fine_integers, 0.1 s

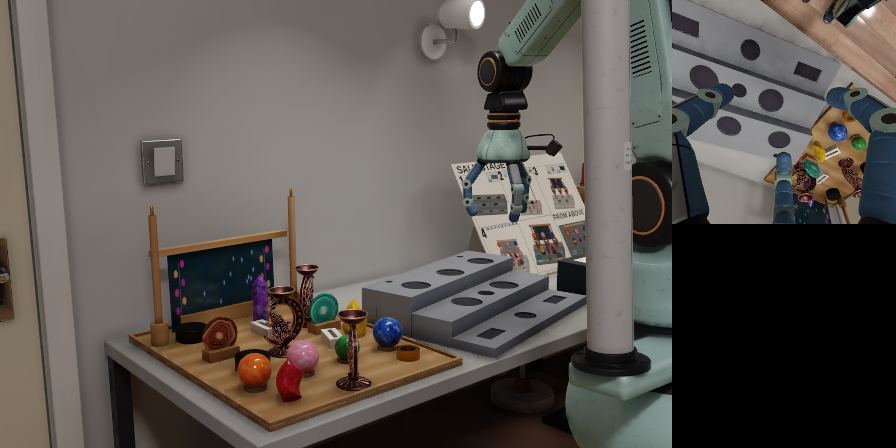R 361 -60 243, 0 0 -100, -10 100 0, 94, tips 0 -60 147, 46 26 147, -46 26 147. Base. Camera -583 952 469, 81 -55 -18, -56 -83 -2
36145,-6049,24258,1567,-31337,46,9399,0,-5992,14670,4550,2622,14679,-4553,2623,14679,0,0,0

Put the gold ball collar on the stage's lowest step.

36026,-2146,21258,2660,-31264,48,7551,0,-5092,14670,3550,2022,14679,-3553,2023,14679,-2,-2,0
